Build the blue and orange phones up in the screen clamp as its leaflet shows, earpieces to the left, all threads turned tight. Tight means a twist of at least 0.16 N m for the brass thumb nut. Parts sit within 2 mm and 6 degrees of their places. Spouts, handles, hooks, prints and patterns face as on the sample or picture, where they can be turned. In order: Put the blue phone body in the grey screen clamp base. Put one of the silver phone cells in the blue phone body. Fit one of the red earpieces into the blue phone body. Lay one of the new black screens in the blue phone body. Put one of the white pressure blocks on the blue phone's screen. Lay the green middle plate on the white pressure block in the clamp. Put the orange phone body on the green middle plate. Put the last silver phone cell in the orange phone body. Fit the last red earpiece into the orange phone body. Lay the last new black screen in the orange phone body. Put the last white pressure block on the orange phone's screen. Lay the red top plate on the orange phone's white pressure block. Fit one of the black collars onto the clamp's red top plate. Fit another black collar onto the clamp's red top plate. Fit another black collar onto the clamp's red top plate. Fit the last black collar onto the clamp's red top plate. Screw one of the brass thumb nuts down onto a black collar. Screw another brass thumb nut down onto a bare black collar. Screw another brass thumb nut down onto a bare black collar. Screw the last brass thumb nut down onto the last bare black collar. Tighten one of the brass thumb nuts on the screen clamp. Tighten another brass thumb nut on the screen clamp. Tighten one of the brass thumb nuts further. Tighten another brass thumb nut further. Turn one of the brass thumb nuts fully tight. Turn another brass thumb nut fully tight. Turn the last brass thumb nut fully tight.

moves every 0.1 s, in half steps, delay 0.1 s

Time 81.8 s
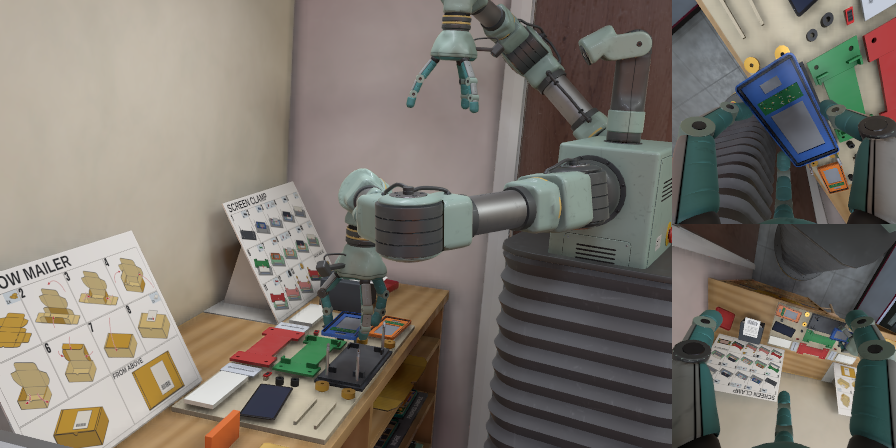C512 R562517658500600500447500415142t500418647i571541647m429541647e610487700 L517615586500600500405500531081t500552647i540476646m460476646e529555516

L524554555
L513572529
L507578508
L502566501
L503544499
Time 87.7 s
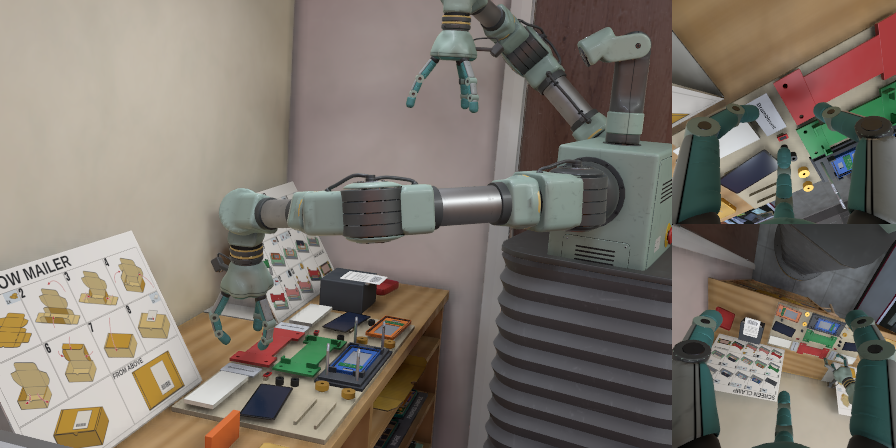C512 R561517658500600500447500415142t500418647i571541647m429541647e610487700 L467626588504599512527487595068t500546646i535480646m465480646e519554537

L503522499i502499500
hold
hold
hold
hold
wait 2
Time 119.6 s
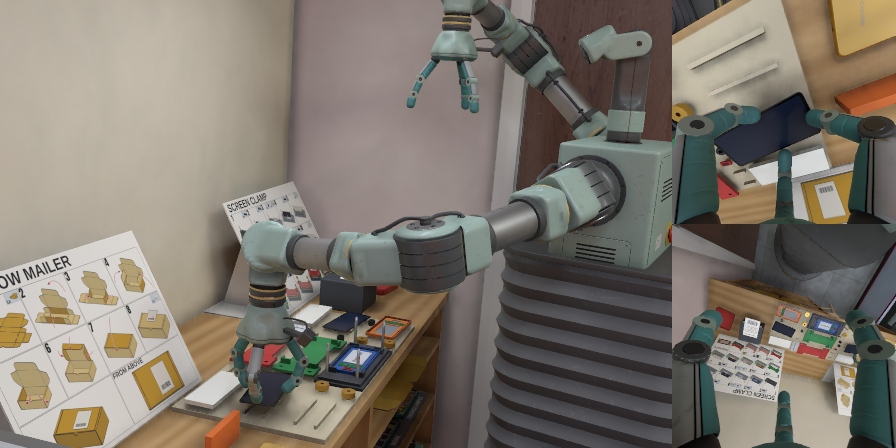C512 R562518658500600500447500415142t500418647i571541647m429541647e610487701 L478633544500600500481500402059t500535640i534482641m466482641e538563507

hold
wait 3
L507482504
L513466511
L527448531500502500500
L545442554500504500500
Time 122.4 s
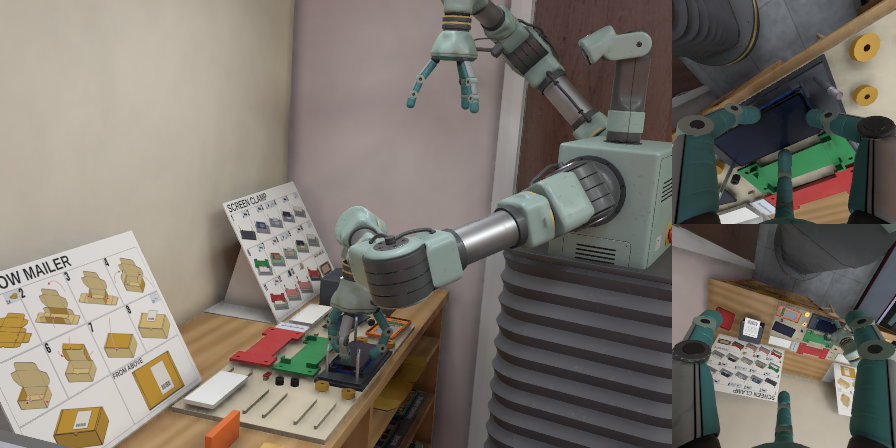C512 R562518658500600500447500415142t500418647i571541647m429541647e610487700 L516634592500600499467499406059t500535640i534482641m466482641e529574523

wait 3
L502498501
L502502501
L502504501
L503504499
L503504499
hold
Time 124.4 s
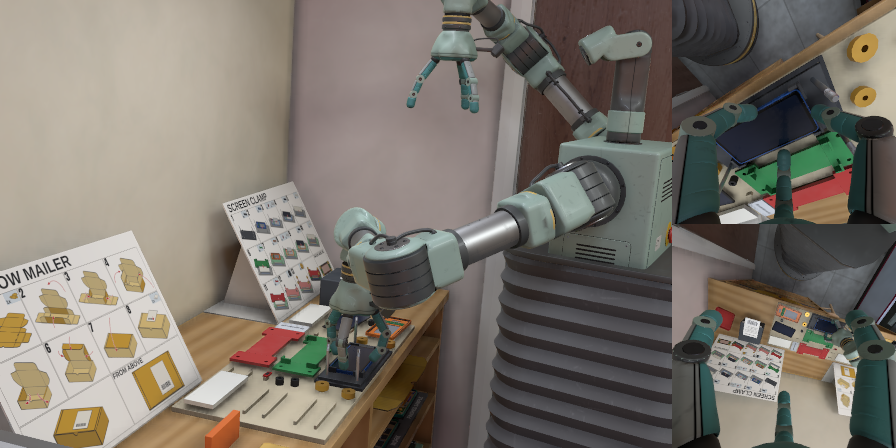C512 R562518658500600500447500415142t500418647i571541647m429541647e610487700 L515634591499600499467499406069t500542645i537479645m463479645e529574522

hold
Lt500505502i505497502m495497502
Lt500517504i516491504m484491504
Lt500527503i526485503m474485503
Lt500530500i528484500m472484500
Li519489498m481489498
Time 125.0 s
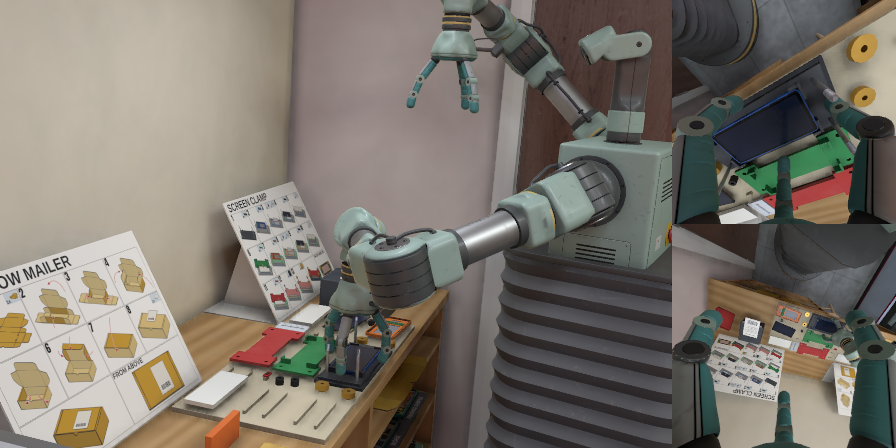C512 R562518658500600500447500415142t500418647i571541647m429541647e610487700 L515634591499600499467499406114t500565649i557468649m443467649e529574522

Lt500514498
hold
Lt500503499i501499499
L504494500t500499499
L503482499t500499500
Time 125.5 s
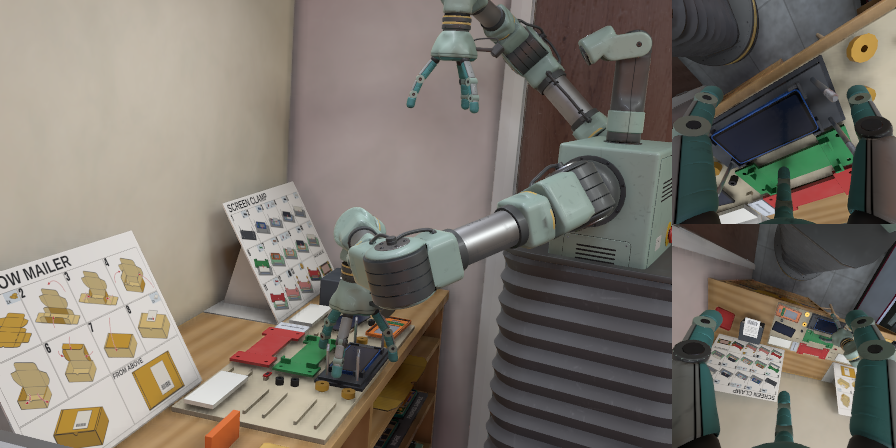C512 R562518658500600500447500415142t500418647i571541647m429541647e610487700 L515634591499600499467499406142t500583647i570460647m430459647e529574523

L499466497500502500500t500495500i497502500m503502500
L487438494502512501500t500494500i495503500m504502499
L474418485500524500500t500491500i492504500m507504499
L448418470500544500500t500489500i490506500m509505500
L427436454500562500500t500491500i490506500m510506500
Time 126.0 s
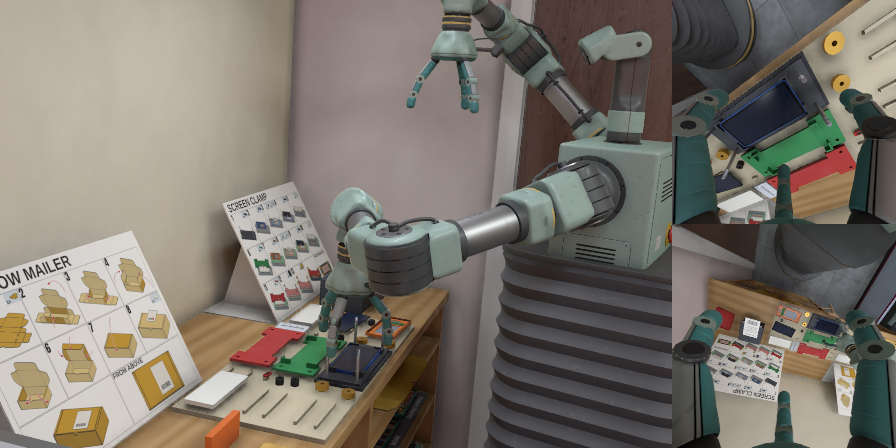C512 R562518658500600500447500415142t500418647i571541647m429541647e610487700 L512623589499600500458500409131t500574647i563463647m436463647e528569521

L410464444500576500500t500493500i490506500m510506500
L401488439500584500500t500495500i490506500m509506500
L397504437498588499500t500495500i490506500m510506500
L396512439499588502500t500494500i496502500m509505500
L398514440499588502500t500493500i496502500m504502500
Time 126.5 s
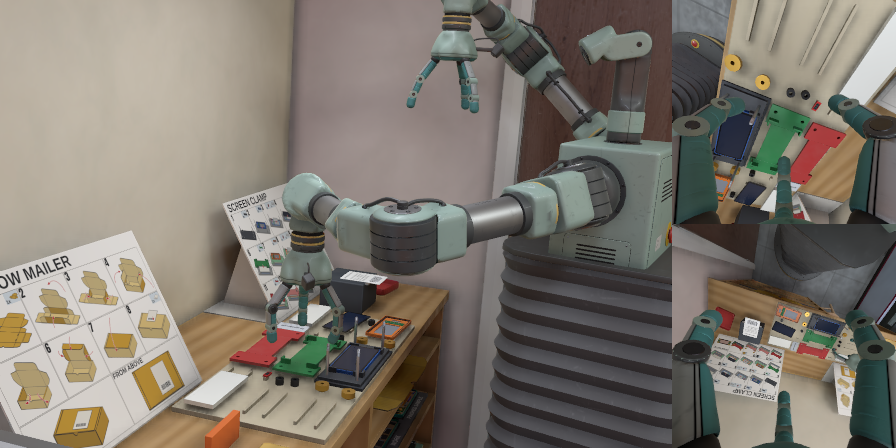C512 R562518658500600500447500415142t500418647i571541647m429541647e610487700 L493618578500600500417501444103t500563647i549472647m449471647e529560517

L401516439499588502500t500491500i497502500m503502500
L403518440499586502500t500501500i496502500m504502500
L405520444499582502500t500489499i481511497m520511497
L420528451499568502500t500497500i499500500m501500500
L438532462499554502500t500497499
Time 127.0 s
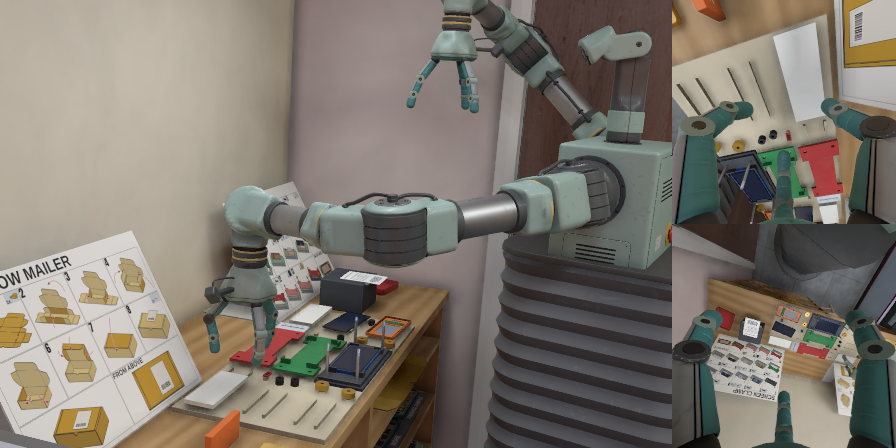C512 R562518658500600500447500415142t500418647i571541647m429541647e610487700 L467623562501600500401501514074t500552647i537479646m464479646e526559522

L466540479499534502500t500499500i507496501m492495501
L487542491t500500499i504498500m495498500
L501532498t500500501
L504516500t500501500
L504504502
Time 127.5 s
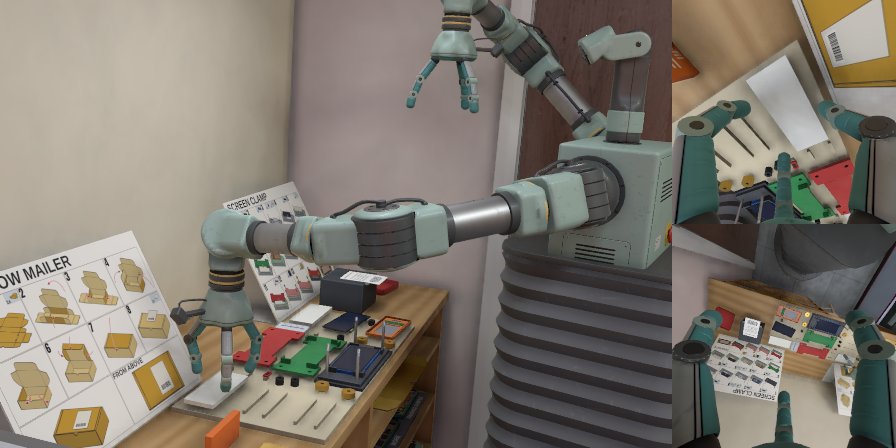C512 R562518658500600500447500415142t500418647i571541647m429541647e610487700 L460632558501600500406501533085t500551646i544475647m456475647e523562528

hold
hold
hold
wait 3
L504506500
L504516500
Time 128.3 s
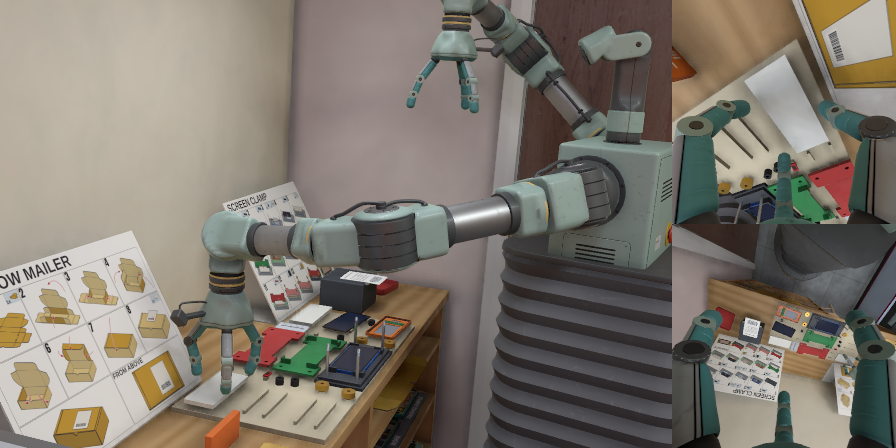C512 R562518658500600500447500415142t500418647i571541647m429541647e610487700 L460633559500600500406500533086t500551646i544475647m456475647e523563528

L504522502502500501500
L502522501
L502516501
L503510499t500496500i496502500m504502500
Lt500488500i490506500m511506500
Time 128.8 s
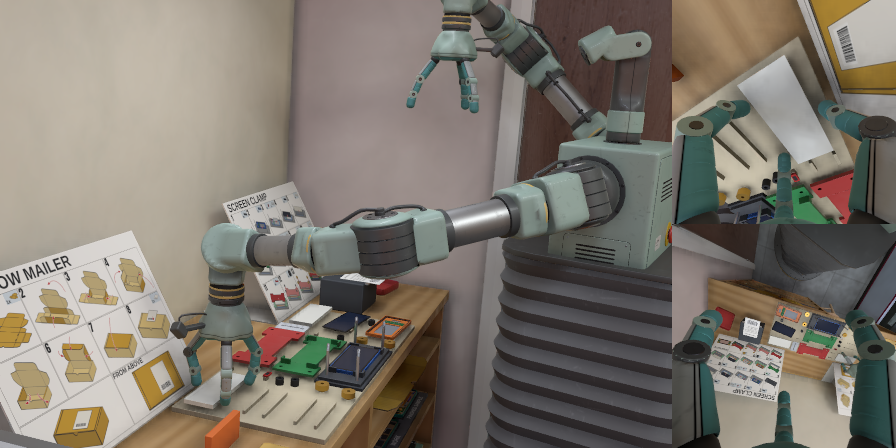C512 R562518658500600500447500415142t500418647i571541647m429541647e610487700 L460638559500600501406500533086t500551646i544475647m456475647e524565528

L502496501t500488500i490506500
Lt500499500i499501500m501500500
Lt500498499i498502499m501502499
Lm501503499
L504496502t500494499i496504499m504504499
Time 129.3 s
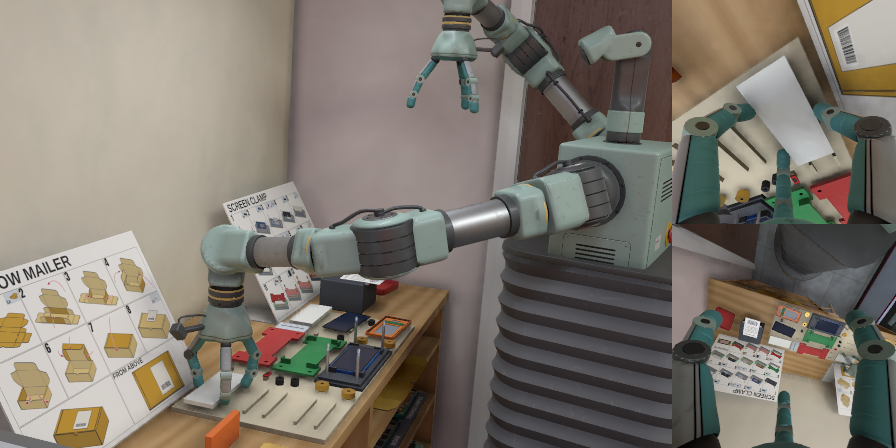C512 R562518658500600500447500415142t500418647i571541647m429541647e610487700 L460638559500600501406500533072t500545646i537478646m463478647e523565529

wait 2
L504492502i498504500m502504500
L505488503
L518482509
L536478518
L559470534
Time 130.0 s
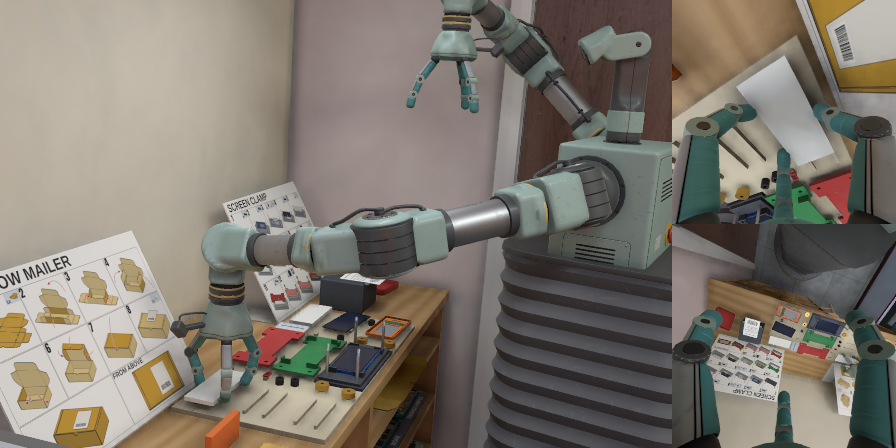C512 R561518658500600500447500415142t500418647i571541647m429541647e610487700 L461637559500600501406500533070t500545646i536478646m463479647e524565528

L579462548
L590456556
L594456558
L596456559
L596456559
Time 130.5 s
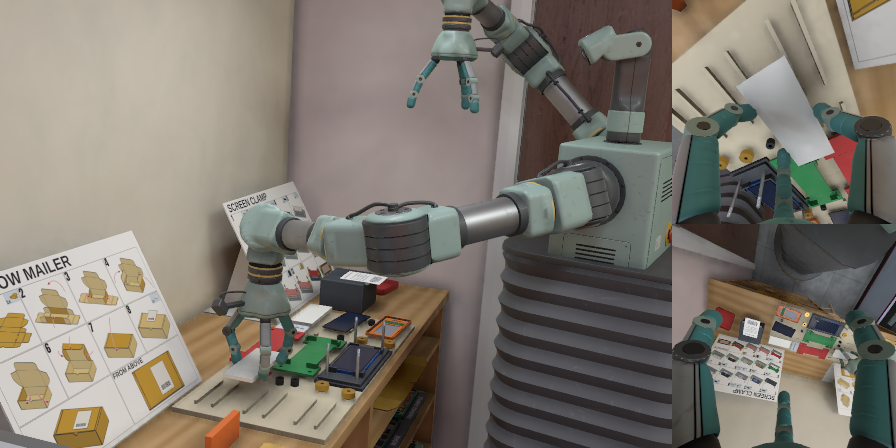C512 R562517658500600500447500415142t500418647i571541647m429541647e610487700 L475630568499600500406499533070t500545646i536478647m463479647e528561520

L594456558
L594456558
L594458558
L596458559
L596462559498500499500
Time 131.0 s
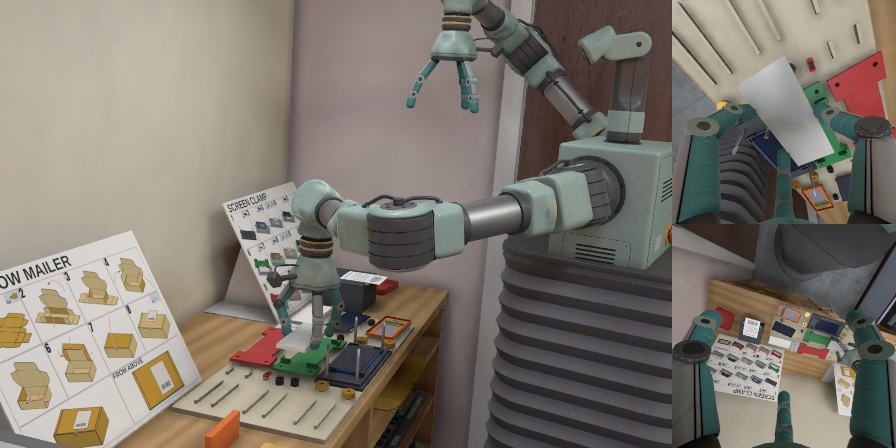C512 R562518658500600500447500415142t500418647i571541647m429541647e610487700 L498620583499600500406499533070t500545646i536478647m463479647e528559519

L594470558
L587492555
L573516546
L550548530
L528570516
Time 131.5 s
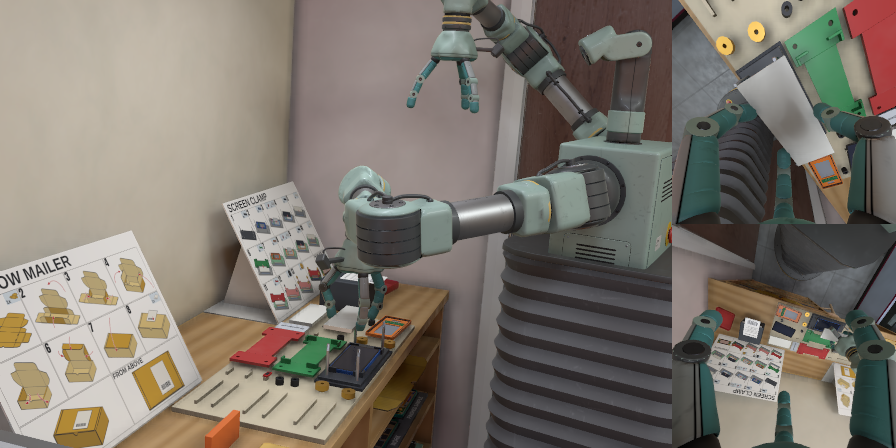C512 R562518658500600500447500415142t500418647i571541647m429541647e610487700 L518616596499600500406499533070t500545646i536478647m463479647e524561526

L511574505
L504566500
L503542499
L503522499
hold
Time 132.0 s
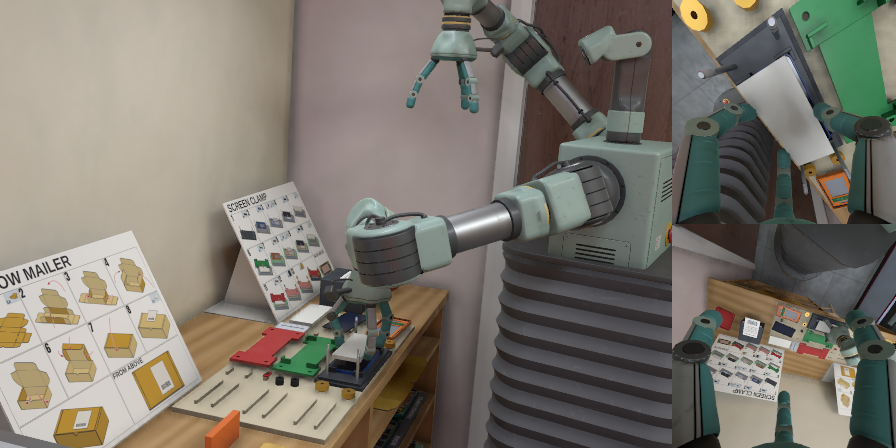C512 R561518658500600500447500415142t500418647i571541647m429541647e610487700 L521632597500600500406500533070t500545646i536478647m463479647e525569528

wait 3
Li499504500m501504500
hold
hold
L504502500
L504506500
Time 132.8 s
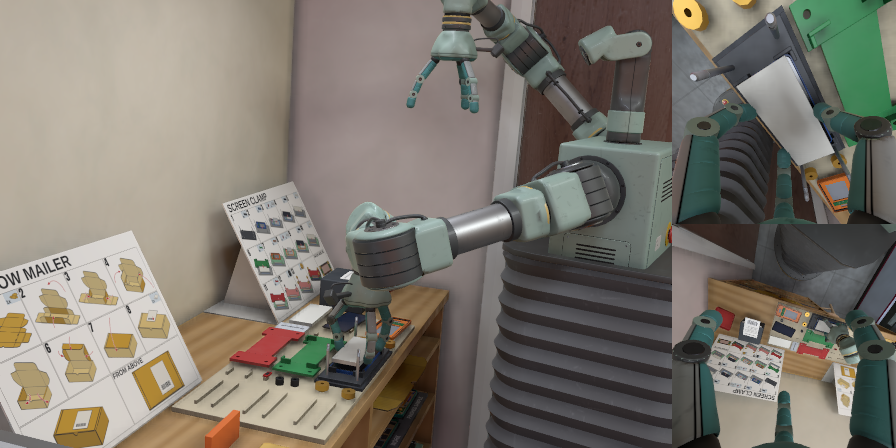C512 R562518658500600500447500415142t500418647i571541647m429541647e610487700 L521633597500600500406500533071t500545646i537479647m463479647e525569528

L504506500
L503504499
hold
L502500501t500496500i499503500m501503500
Lt500499500i500501500m500501500
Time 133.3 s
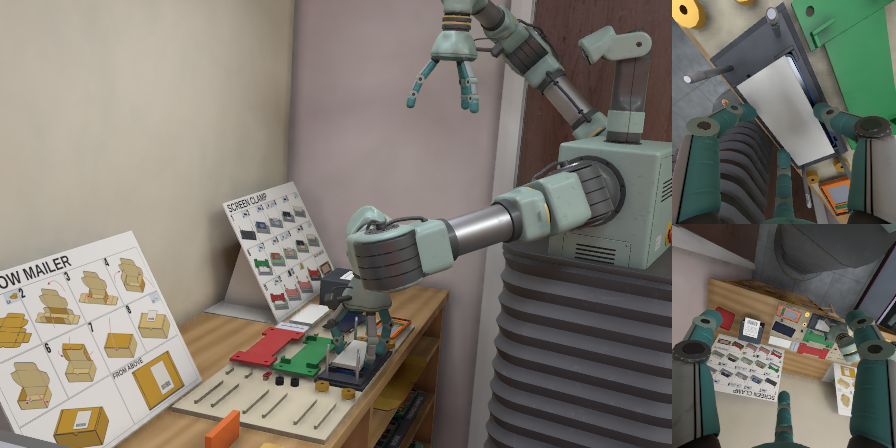C512 R562518658500600500447500415142t500418647i571541647m429541647e610487700 L521634597500600500406500533071t500545646i537479647m463479647e525570527

L504496502t500501500i501500500m499500500
Lt500502500i502499500m498499500
L504494500t500503500i503498500m497498500
L503494499t500504500i504497500m496497500
Lt500503500i505497500m495497500
L502496501t500501500
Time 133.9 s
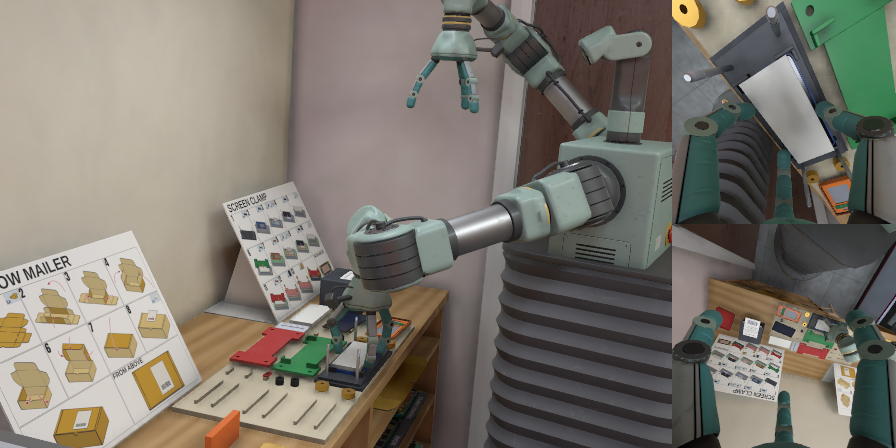C512 R562518658500600500447500415142t500418647i571541647m429541647e610487700 L521634597500600500406500533076t500549647i539477647m461477647e525570527

Li503499500
hold
L502496501t500499500i499501500m501501500
L496486503t500495499i494504499m506504499
L485476508t500499500i500500499m500501500
L454472520i501500500
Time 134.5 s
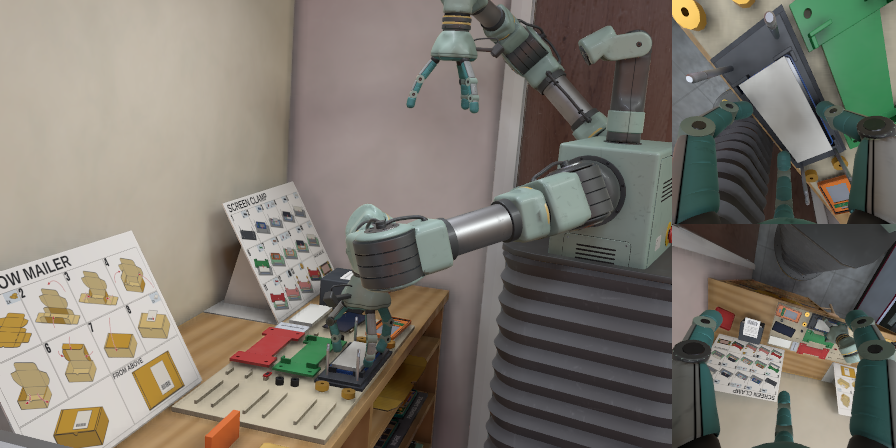C512 R562518658500600500447500415142t500418647i571541647m429541647e610487700 L520633597500600500406500533077t500548646i540477646m460477647e525570528

L426478528m498498500
L407488534m499499500
L410500533
L436512526
L464520513
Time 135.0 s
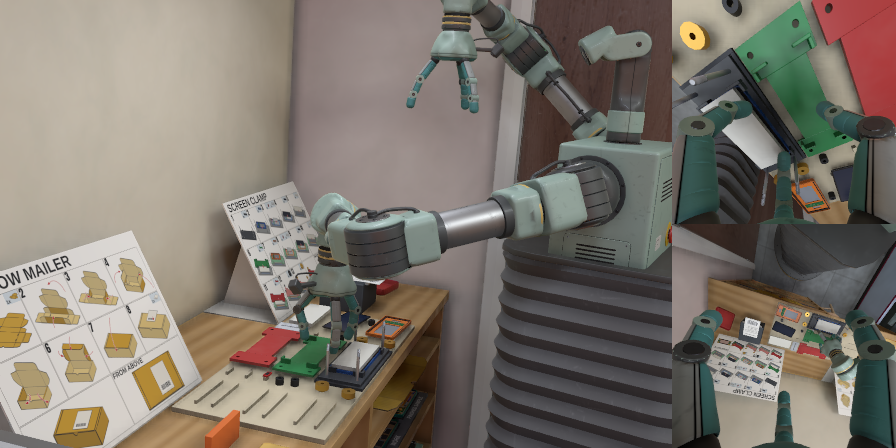C512 R561518658500600500447500415142t500418647i571541647m429541647e610487700 L505630603500600500406500533082t500549647i542476647m458476647e521567535

L488518505
L499512502
hold
hold
hold
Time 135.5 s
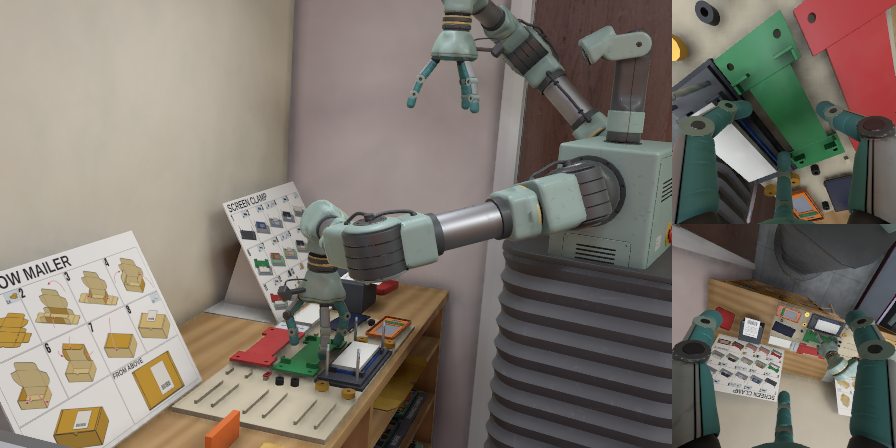C512 R562517658500600500447500415142t500418647i571541647m429541647e610487700 L500634605500600500406500533082t500549647i542476647m458476647e521569538

hold
hold
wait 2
L503506499
L502516501
L502522501
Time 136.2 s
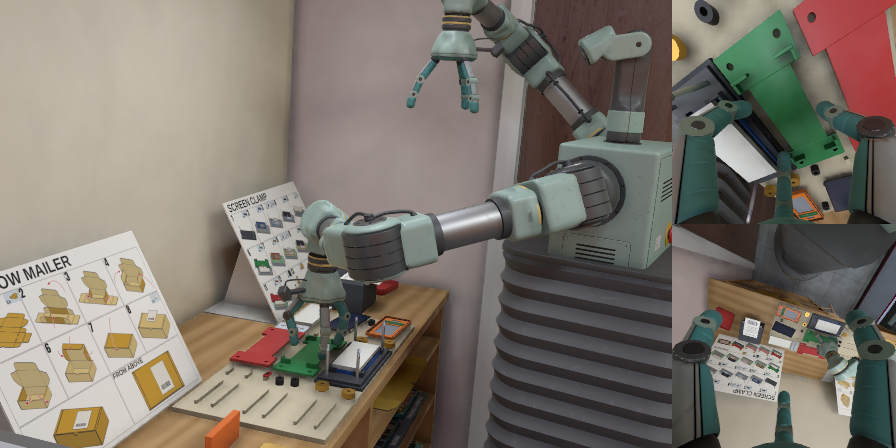C512 R562518658500600500447500415142t500418647i571541647m429541647e610487700 L500634605500600500406500533082t500549647i542476647m458476647e521569538

L502522501
L503516499
L503510499t500496500i496502500m504502500
L502502501t500488500i489506500m510506500
Lt500498500i498501500m503502500
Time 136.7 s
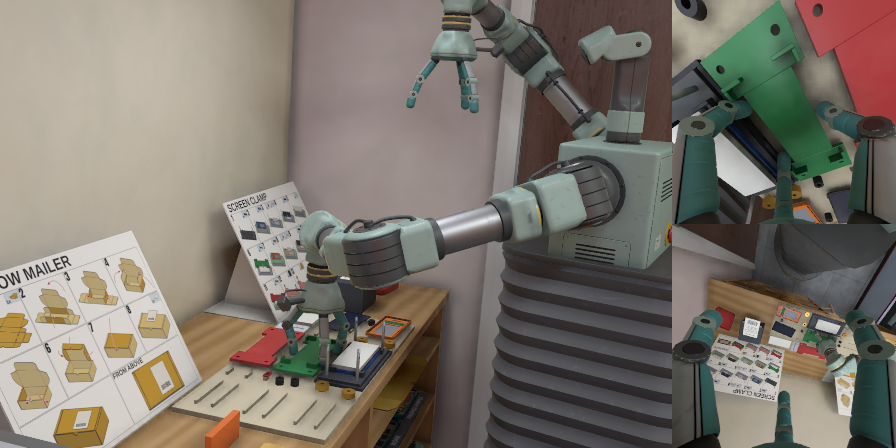C512 R562518658500600500447500415142t500418647i571541647m429541647e610487700 L500639605500600500406500533081t500548647i542476647m458476647e521572538

L500500500500500500500t500497499i495503499m507504499
Lt500497499m506504499
Lt500493499i495505499m507505499
Li495505499
hold
